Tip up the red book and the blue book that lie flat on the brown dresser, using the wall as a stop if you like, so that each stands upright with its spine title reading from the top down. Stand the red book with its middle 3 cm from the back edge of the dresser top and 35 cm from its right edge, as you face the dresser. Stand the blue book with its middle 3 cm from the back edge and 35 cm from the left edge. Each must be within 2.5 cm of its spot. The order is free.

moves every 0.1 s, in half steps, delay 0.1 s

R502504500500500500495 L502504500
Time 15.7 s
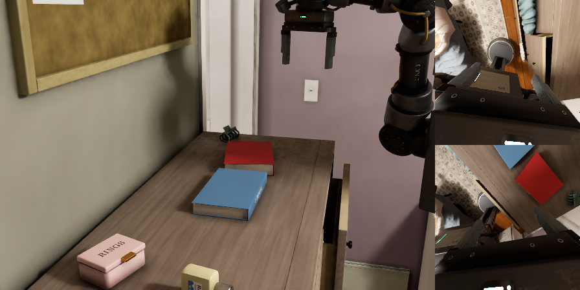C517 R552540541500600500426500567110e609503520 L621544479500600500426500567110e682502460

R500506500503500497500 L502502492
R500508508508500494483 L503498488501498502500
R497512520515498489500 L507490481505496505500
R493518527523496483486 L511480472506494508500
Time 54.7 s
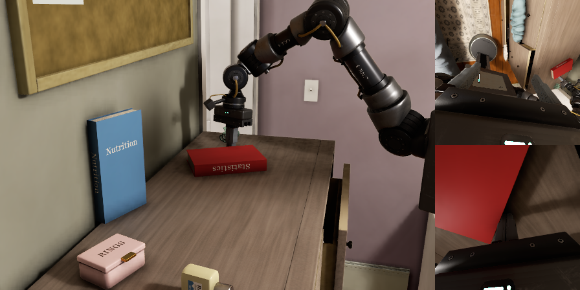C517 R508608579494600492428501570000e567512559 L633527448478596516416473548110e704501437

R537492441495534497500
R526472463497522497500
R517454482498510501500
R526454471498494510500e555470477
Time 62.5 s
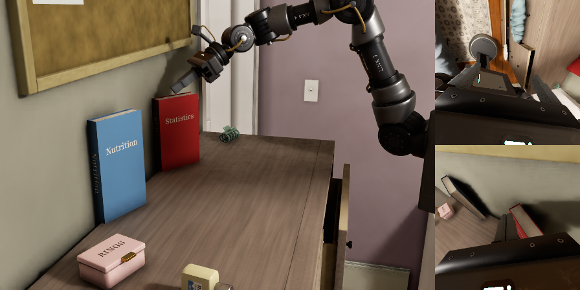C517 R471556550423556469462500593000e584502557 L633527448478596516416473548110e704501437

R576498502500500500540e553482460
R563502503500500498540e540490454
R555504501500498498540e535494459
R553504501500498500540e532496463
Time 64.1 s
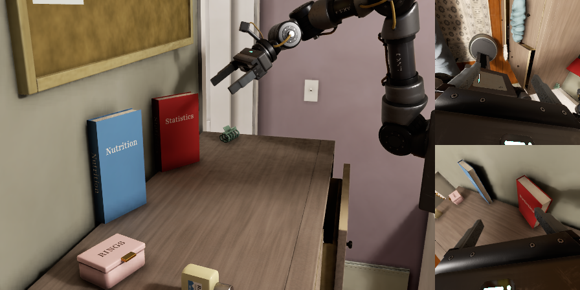C517 R500554551423556469462500593110e603498542 L634527448478596516416473548110e704501437

hold
hold
hold
hold
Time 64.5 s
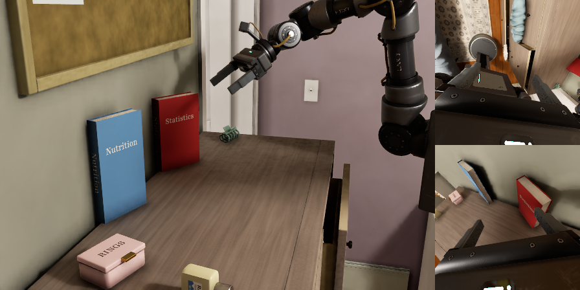C517 R499555551423556469462500593110e603498542 L633527448478596516416473548110e704501437

hold
hold
hold
hold
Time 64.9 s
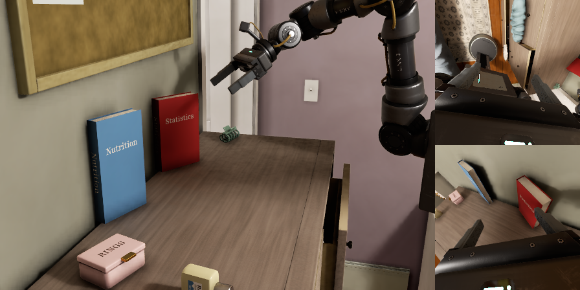C517 R499554551423556469462500593110e603498542 L634527448478596516416473548110e704501437

done
